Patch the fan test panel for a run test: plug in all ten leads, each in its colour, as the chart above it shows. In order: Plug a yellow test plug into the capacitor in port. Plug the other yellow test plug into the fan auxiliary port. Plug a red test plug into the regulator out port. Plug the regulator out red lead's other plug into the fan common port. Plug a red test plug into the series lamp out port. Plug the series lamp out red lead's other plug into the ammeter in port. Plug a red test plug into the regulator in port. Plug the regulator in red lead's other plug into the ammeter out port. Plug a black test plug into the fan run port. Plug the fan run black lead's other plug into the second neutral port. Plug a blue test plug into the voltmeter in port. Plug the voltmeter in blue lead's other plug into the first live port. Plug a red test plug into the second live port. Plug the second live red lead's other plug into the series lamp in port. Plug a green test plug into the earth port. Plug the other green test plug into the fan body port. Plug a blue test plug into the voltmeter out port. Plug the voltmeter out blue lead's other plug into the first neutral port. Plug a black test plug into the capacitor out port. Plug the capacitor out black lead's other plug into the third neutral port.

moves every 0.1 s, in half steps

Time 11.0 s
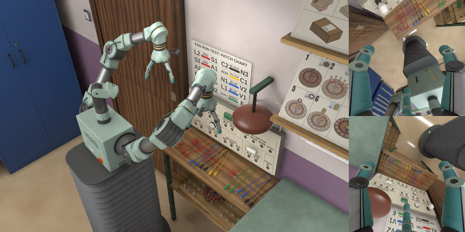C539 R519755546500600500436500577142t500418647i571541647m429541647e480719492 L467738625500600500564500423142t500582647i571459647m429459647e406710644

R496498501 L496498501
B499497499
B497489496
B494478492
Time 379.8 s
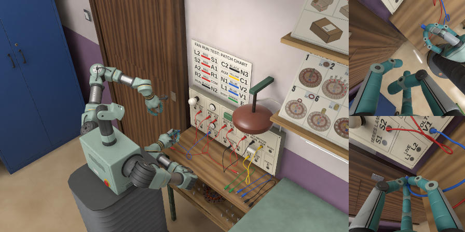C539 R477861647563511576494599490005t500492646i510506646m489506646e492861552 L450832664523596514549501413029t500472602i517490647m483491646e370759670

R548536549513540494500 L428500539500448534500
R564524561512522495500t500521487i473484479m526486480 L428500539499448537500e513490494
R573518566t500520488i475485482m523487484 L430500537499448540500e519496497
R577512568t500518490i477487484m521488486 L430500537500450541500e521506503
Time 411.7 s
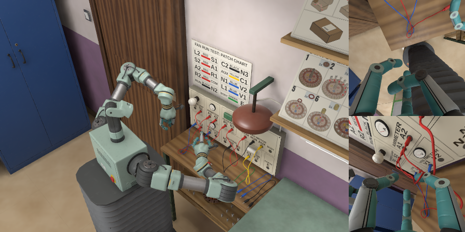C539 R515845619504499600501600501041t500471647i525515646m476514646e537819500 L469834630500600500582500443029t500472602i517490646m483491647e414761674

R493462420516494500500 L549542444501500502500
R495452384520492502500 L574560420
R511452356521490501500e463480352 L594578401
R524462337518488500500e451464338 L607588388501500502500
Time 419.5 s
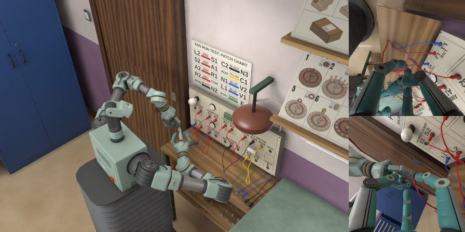C539 R482836623491482598498598518041t500471647i525515646m476514646e533833513 L476840644536593506506491599019t500472600i512496645m489497644e400782684

R454528595e477520613 L482486528501472494500
R475528570494500499500 L492492512502486499500
R487524550
R495516528
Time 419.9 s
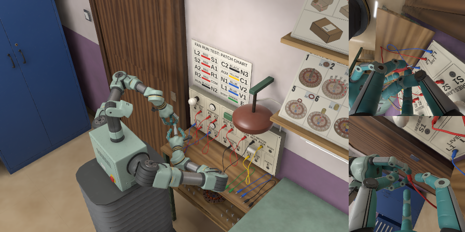C539 R476840636491486599499599514041t500471647i525515646m476514646e530836527 L474839648537592511493491599019t500472600i512496645m489497644e397782684

hold
hold
hold
hold
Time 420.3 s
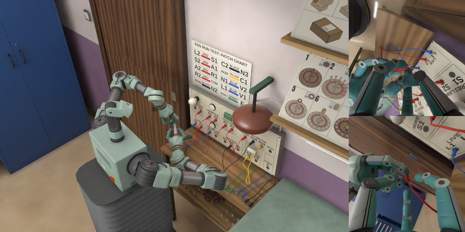C539 R476842637490486599499599514041t500471647i525515646m476514646e529836529 L474839648537592511493491599018t500472600i512496645m489497644e397782684

hold
hold
L501498494
R501496494
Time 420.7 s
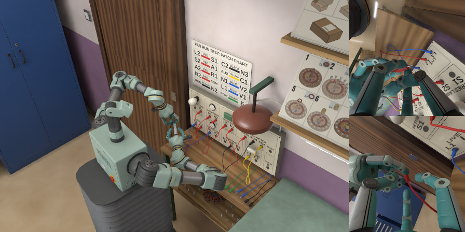C539 R476842637490486599499599513041t500471647i525515646m476514646e529836529 L474839648537592511493491599019t500472600i512496645m489497644e397782684

hold
L501498494
hold
hold
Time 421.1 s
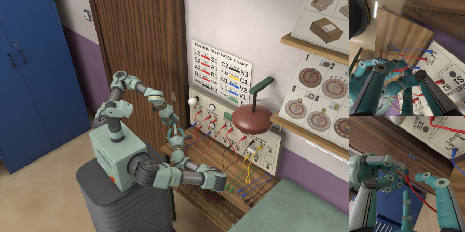C539 R476842637490486599499599513041t500471647i525515646m476514646e529836529 L475839648537592511493491599019t500472600i512496645m489497644e398782684

hold
hold
hold
hold
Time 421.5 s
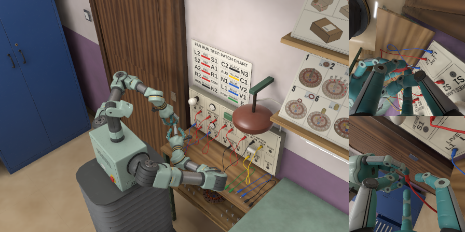C539 R476842637490486599499599513041t500471647i525515646m476514646e529836529 L475839648537592511493491599019t500472600i512496645m489497644e398782684

hold
hold
R498498501504500499500t500506499i497498500m504498500
R499498506506498498500
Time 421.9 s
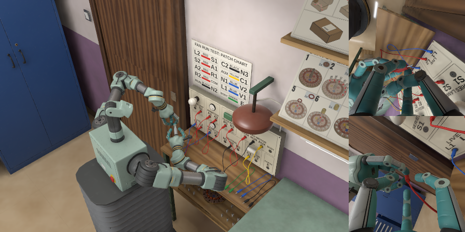C539 R476842637491486599499599514039t500473647i524514646m476514646e529836529 L475839648537592511493491599019t500472600i512496645m489497644e398782684

R499500514512498495500t500505500i497498500m504498500
R499500521515496493500t500504500i497498500m504497500
R498500520515496493500t500504500i497498500
R498500517513496494500t500505500i497498500m504497500
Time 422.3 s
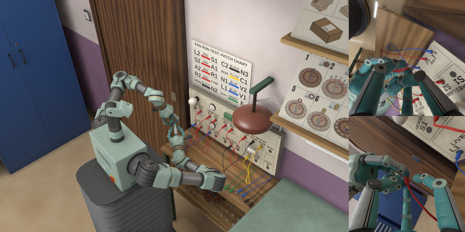C539 R476842640489480597501598520027t500480646i520512646m481511646e527839530 L475839648537592511493491599018t500472600i512496645m489497644e398782684

Rt500504500i497498500m504498500
R498498504t500504500i497498500m504498500
Rt500505500i496498500m504498500
Ri496498500m504498500
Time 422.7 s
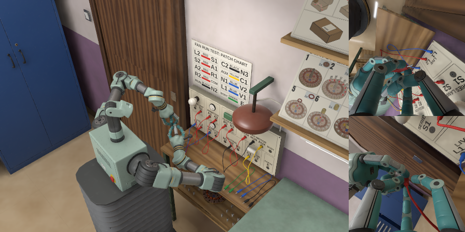C539 R476842641487477596502597523017t500485646i517510646m486508647e526840531 L475839648537592511493491599019t500472600i512496645m489497644e398782684

Rt500505500i496498500m504498500
Rt500505500i496498500m504497500
Rt500499500i496498500m504497500
Ri496498500m500500499
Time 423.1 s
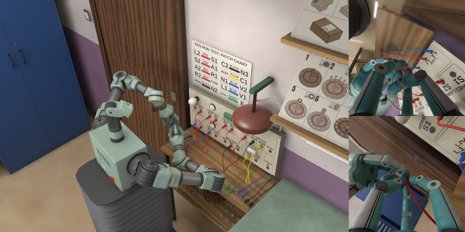C539 R476842641487477596502597524010t500488647i512507647m489507647e526840531 L475839648537592511493491599019t500472600i512496644m489497644e398782684

Ri498499500
Rt500511495i490494494m512493493
Rt500518491i482490487m521488487
Ri484490489m519489489
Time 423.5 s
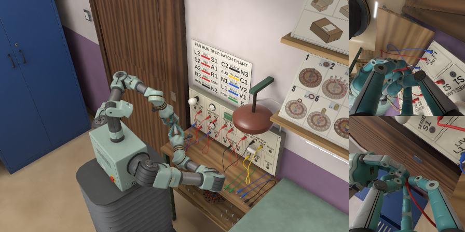C539 R476842641487477596502597524007t500489646i510506646m490506646e526840531 L475839648537592511493491599019t500472600i512496645m489496644e398782684

Rt500517491i482489487m521488486
hold
Lt500500501i507496500m492496500
Lt500500502i508495499m492495499
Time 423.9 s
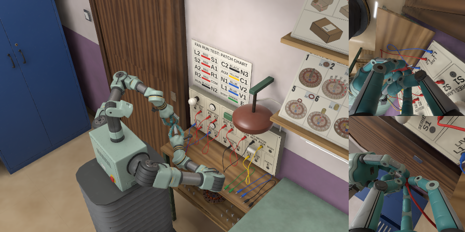C539 R476842641487477596502597524006t500490646i510506646m490506646e526840531 L475839648537592511493491599022t500472601i514494644m486495643e398782684

Li508495499m492495499
Li505497501m494496501
Li500499502m499498502
Lt500500498i498499502m502499503
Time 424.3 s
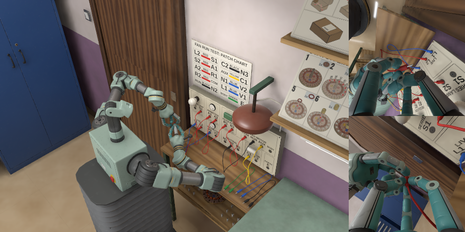C539 R476842641487477596502597523006t500490646i510506646m490506646e526840531 L475839648537592511493491599032t500472602i520491645m480490644e398782684

Li497500502
Lm503500502
hold
hold
Lt500500501i499500500
Lt500500502
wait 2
L497486505
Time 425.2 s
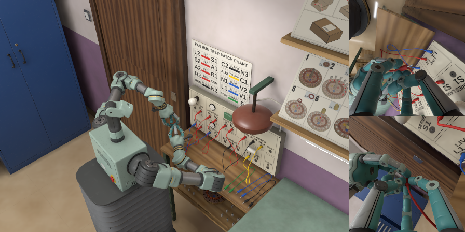C539 R476842641487477596502597524006t500490646i510506646m491506646e526840531 L475839648537592511493491599029t500472602i517491647m483490647e398782684

R499496498497500500500 L494474515500502500500
R501494502490504503500 L483464530497512503500
R505488506481510508500i481490488m521488486 L469460538495524507500
R510484515472522510500 L454472541493540511500
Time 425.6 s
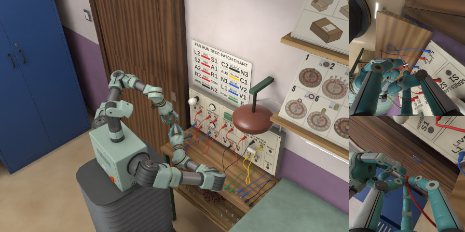C539 R477842642489480597501598520006t500490646i510506646m490506646e527839531 L473835651536593509497492600028t500472602i517491647m483490647e393780685

R512480524465532511500 L439486540492552515500
R515478534461548509500e485474580 L428502536490566519500
R519476539458564506500t501518490i479488485m524486483 L418514536488576523500
R519476544466578502500t501520488i476487482m526485480 L410522536488584526500
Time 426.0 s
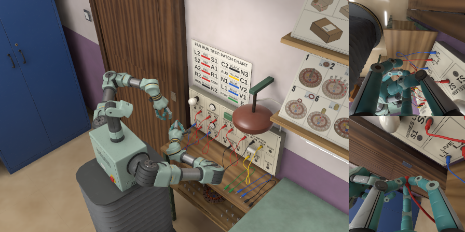C539 R480839647510497599498600503006t500490646i510506646m491506646e526835541 L463834657528596495527497596028t500472602i517491647m483490647e381781685

R520478546475592498500t501522486i474485479m529484477 L404526535492590528500
R525482549488596495500i474485480 L403526534496592529500
R533482553501594494500 L405526532499594530500
R545486554508578494500 L406524531503594532500
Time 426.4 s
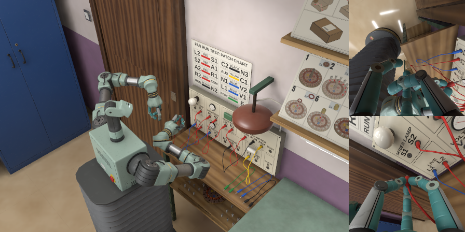C539 R485836655553506585498600494005t500490646i510506646m491506646e506847560 L448839662509598483566507575028t500472602i517491647m483490647e374782685

R556490558511556494500 L405524529506594532500
R557494554509534495500e462480552 L406524528510592531500
R553496545506518498500e492468535 L410524526511588529500
R537496532t501520488i476487482m526485480 L420520522510578525500
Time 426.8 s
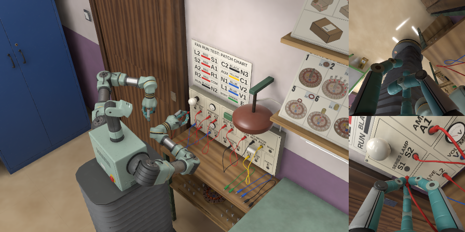C539 R493835663572501570500600499005t500490646i510506646m491506646e496847569 L434843667486598487591518537028t500472602i517491647m483490647e373780685

Rt501515492i481490488m521488486 L434516518508562519500
R508496506t501515492 L455510511506544513500
Rt501516492
Rt501516491 L488500502
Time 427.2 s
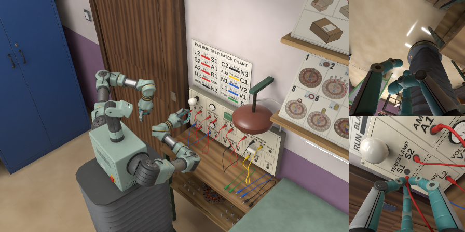C539 R496835665573500569500600499006t500490646i510506646m491506646e497845571 L425846670476597496596525511028t500472602i517491647m483490647e371778684

hold
hold
hold
hold
R504496502
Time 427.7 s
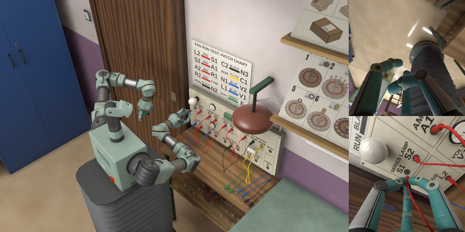C539 R496835665573500569500600499006t500490646i510507646m491507646e497845571 L425846670475597497596525510028t500472602i517491647m483490647e371778684

R509496508500502500500
R517496514
R522496521
R524498519500502500500
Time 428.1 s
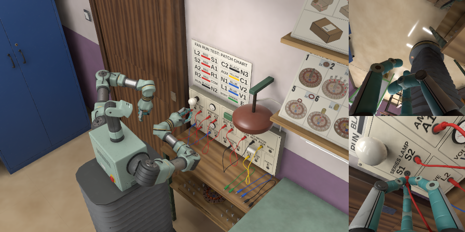C539 R499835668573500568500600499006t500490646i510507646m491507646e497843572 L425846670475597497596525510028t500472602i517491647m483490647e371778684

R524498519
R521496516
R521496516
R521496516t501517490i480490486m523487483
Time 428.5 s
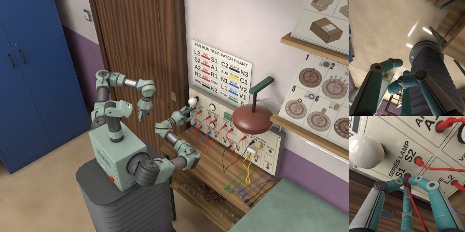C539 R501835671574500568500600499006t500490646i510507646m491507646e498841573 L425845670475597497596525510028t500472602i517491647m483490647e371778684

R522498518t501519489i477488484m526485481
R520498515t501520487i475487481m528484478
Rt501521487i473486481m528483477
Rt500521486i474484480m527483478
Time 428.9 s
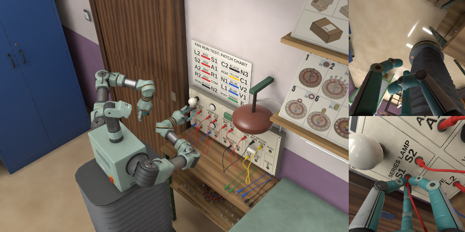C539 R502835672573500568500600499005t500491645i510507645m491507645e498840573 L424845669475597497596525510028t500472602i517491647m483490647e371778684

Rm527483479
hold
hold
hold
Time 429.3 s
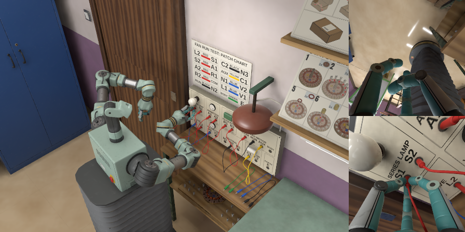C539 R503835672573500568500600499005t500491645i510506645m492507645e498840573 L425845670475597497596525510028t500472602i517491647m483490647e372778684

R506498501
R502498496
R499498493
R496498493
hold
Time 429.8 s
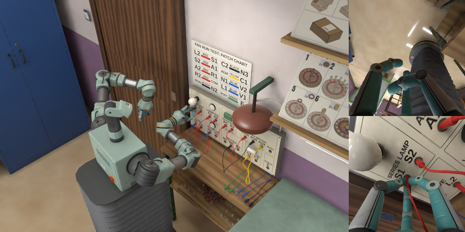C539 R503835672574500568500600499005t500491645i510506645m491506646e498840573 L425846670475597497596525510028t500472602i517491647m483490647e371778684

R498496494
Rt500520488i477486483m525485481
Rt500516491i482489488m520487486
hold
Rt500516491
Rt500512493i486491491m516490490 L499496496500502500500
